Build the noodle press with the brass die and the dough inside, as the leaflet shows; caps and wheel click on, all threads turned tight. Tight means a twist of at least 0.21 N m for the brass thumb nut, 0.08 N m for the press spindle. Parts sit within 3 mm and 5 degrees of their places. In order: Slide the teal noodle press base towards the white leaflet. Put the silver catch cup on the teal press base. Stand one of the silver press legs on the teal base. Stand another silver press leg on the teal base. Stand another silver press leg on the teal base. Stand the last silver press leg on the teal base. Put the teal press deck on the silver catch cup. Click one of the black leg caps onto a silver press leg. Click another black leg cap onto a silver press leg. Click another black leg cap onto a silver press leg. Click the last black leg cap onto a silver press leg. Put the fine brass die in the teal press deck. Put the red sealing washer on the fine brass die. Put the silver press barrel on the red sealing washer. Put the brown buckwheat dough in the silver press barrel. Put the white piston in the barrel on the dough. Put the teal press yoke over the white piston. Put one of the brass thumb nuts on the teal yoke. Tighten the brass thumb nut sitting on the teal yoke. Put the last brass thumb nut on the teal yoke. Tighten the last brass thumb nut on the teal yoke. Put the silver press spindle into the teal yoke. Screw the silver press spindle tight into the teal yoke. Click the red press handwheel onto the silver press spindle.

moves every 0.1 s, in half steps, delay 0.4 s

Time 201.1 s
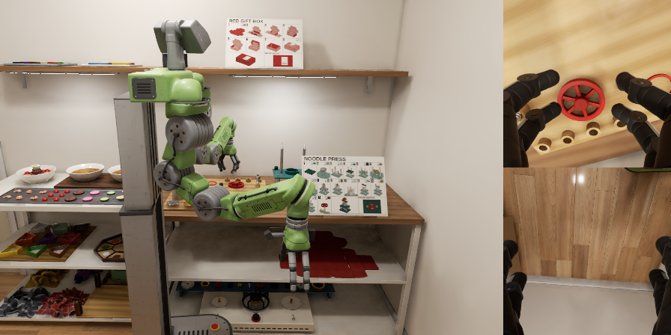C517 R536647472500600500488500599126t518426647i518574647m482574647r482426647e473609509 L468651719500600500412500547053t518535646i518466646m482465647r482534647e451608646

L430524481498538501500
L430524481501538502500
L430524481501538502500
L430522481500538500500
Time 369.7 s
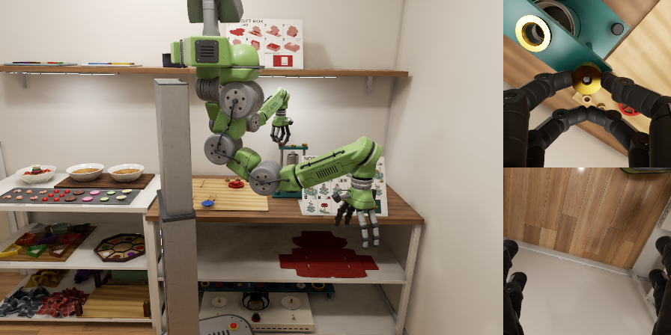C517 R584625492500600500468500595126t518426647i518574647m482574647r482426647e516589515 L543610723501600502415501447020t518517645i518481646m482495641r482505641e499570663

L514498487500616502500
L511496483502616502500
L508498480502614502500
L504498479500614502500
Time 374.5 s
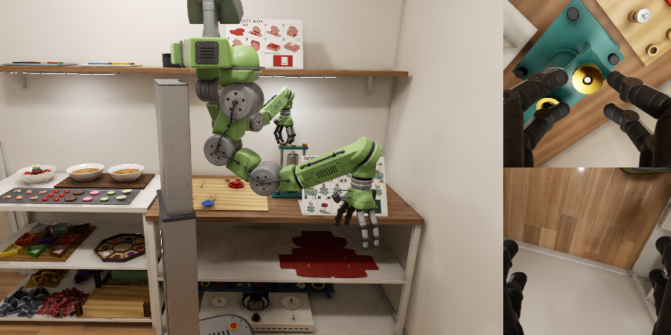C517 R584625492500600500468500595126t518426647i518574647m482574647r482426647e516590515 L548609723501600501415500552036t519526646i518474647m482474647r482526646e502570664

L481500488498378498500
L484502485498378498500
L488502484500378498500
L492504483500386498500
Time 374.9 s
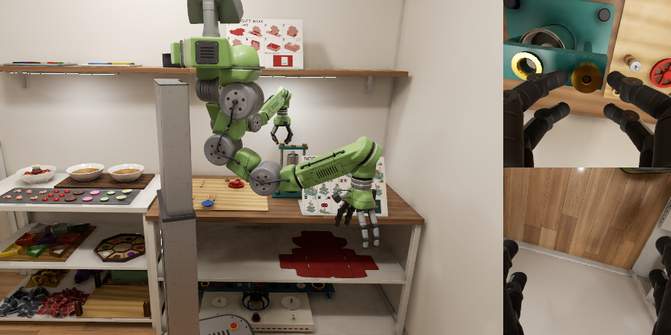C517 R584625492500600500468500595126t518426647i518574647m482574647r482426647e516589515 L544609723501600502405502468036t519526646i518474647m482474647r482526646e500571663

L495504489500428498500
L497500495500472498500
hold
hold
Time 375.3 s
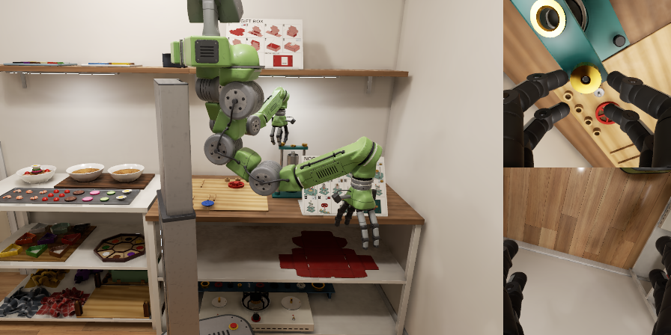C517 R584625492500600500468500595126t518426647i518574647m482574647r482426647e516589515 L542609721501600502455502411036t519526646i518474647m482474647r482526646e499575662

Lt500498500i500503500m500503500r500498500
L498498498500502500500t500493500i500509500m500508500r500492500
Lt500489500i500512500m500511500r500489500e500492500
L498498498500510500500t500498500i500504499m500504499r500497499
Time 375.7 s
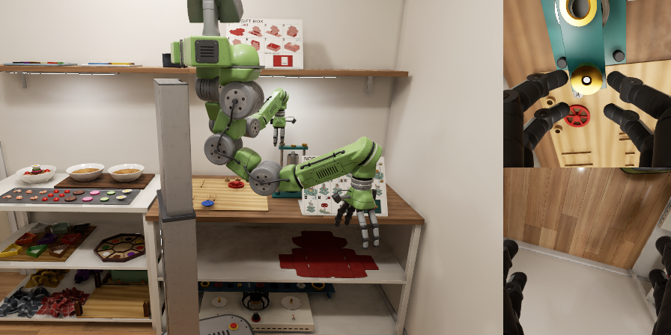C517 R584625492500600500468500595126t518426647i518574647m482574647r482426647e516589515 L541610720501600502486502401036t519526646i518474647m482474647r482526646e498577661

L501498504500550502500t500492497i500514494m500513495r500487495
L505498511500594502500t500484492i500527486m500523488r500477489
L509496514502616502500t500478489i500535481m500530483r500470484
L512496510502622502500t500479490i500534483m500521488r500479489
L514494507502622502500t500477489i500535482m500519490r500481490
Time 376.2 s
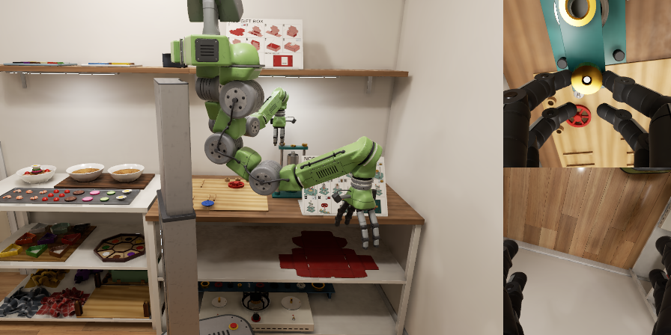C517 R584625492500600500468500595126t518426647i518574647m482574647r482426647e516589515 L541610720501600502483502401024t519519647i518480648m482483647r482518646e498576661

L517494502502622502500t500477490
L518496498502622502500
L517496494502622502500
L516496490500620502500
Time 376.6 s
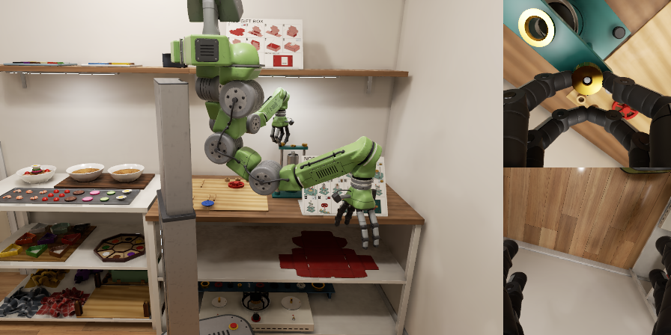C517 R584625492500600500468500595126t518426647i518574647m482574647r482426647e516589515 L543610723501600502420502439020t519518645i518481646m482495640r482505640e499572663

L514496487500620502500
L513496483500622502500
L508496480502622502500
L503496477502622502500
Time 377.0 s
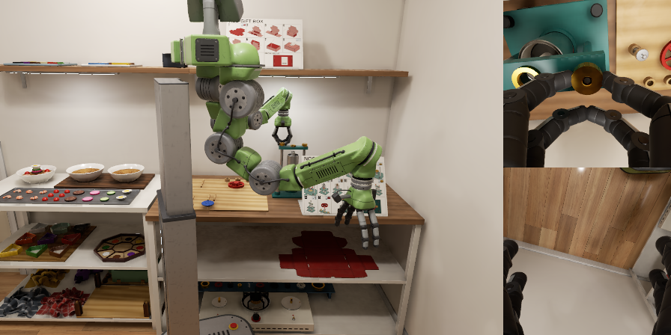C517 R584625492500600500468500595126t518426647i518574647m482574647r482426647e516589515 L547610724501600502406500533020t519518645i518481646m482495641r482505641e501566663

L499496478502622502500
L495496479500622502500
L491496479500620502500
L487496480502620502500
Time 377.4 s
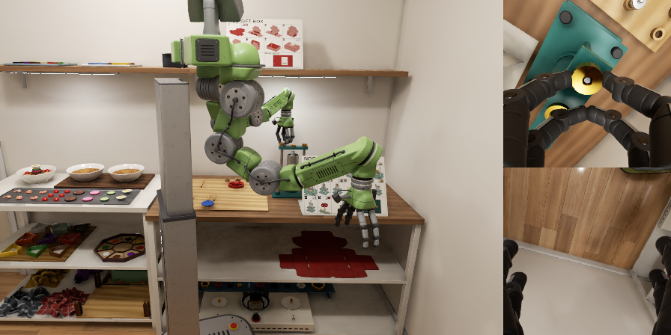C517 R584625492500600500468500595126t518426647i518574647m482574647r482426647e516589515 L550610722501600502455499589020t519518646i518482646m482495641r482505641e501563662

L484496483503620503500t500476488i500533483e491496486
Re502502500 L482498485503622503500e491498488
Re502504500 L479498490502622502500e490498492
L478496494500622502500e489502494
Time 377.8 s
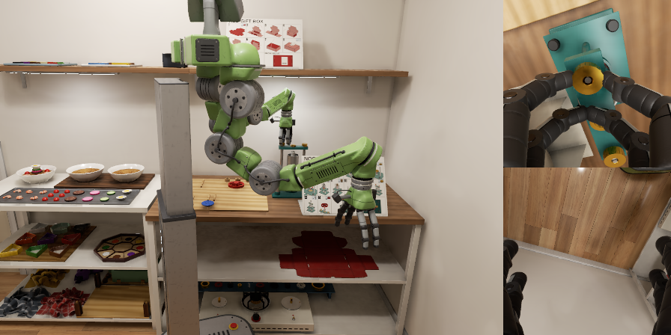C517 R584625492500600500468500595126t518426647i518574647m482574647r482426647e516589515 L550610717502600501540498592020t519519646i518482646m482495641r482505641e500561658

L479496498503622503500e491504498
L480496502503620503500e492502500
L481496506502620502500e494500501
L482496510500622502500
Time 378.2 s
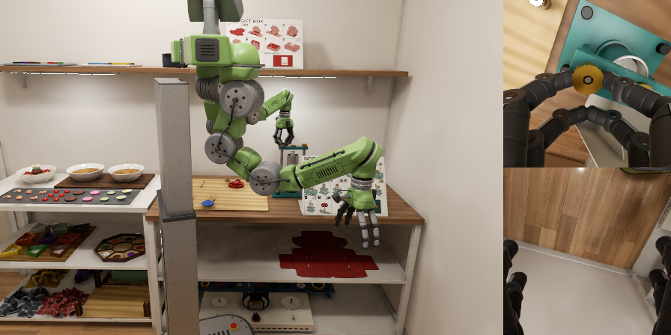C517 R584625492500600500468500595126t518426647i518574647m482574647r482426647e516590515 L547610715502600502598498517020t519519646i518482646m482495641r482505641e497560655

L486496511502614502500
L492496508502572502500
L496496501500528500500
L498496498500506500500
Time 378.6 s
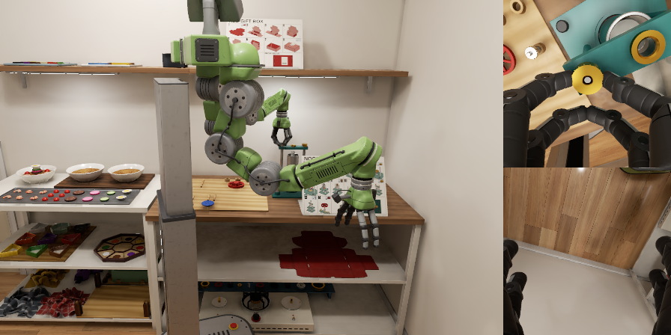C517 R584625492500600500468500595126t518426647i518574647m482574647r482426647e516590515 L543610715501600502583500445020t519518646i518482646m482495641r482505641e495561655

hold
hold
hold
hold
